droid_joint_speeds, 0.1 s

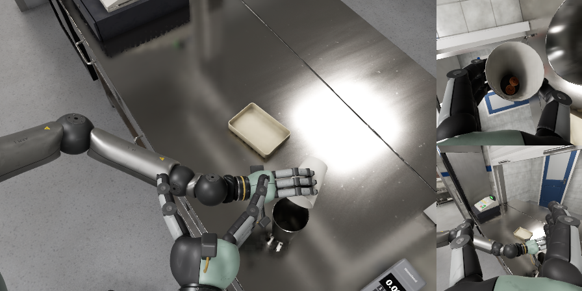R joints 58 57 -26 139 -45 -13 -163, 508 -54 560, 60 79 -7, 79 -61 -3, 126, tips 0 -75 145, 23 74 147, 0 74 147, -23 74 147. L joints 56 23 -80 83 15 -31 47, 772 -41 225, 89 -41 -19, -6 30 -95, 63, tips 0 47 145, 23 -33 146, 0 -35 147, -23 -31 147. Torso joints 881. Camera 402 -251 1069, 26 43 -86, 84 -54 -1

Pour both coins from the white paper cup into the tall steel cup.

[0.00, 0.00, 0.00, 0.00, 0.00, 0.00, 0.00, 0.00, 0.000, 0.000, 0.000, 0.000, 0.000, 0.000, 0.000, 0.000, 0.000, 0.000, 0.000, 0.000, 0.12, 0.01, -0.34, 0.05, 0.35, 0.02, -0.71, 0.62, 0.000, 0.000, 0.000, 0.000, 0.000, 0.000, 0.000, 0.000, 0.000, 0.000, 0.000, 0.000, 0.000]
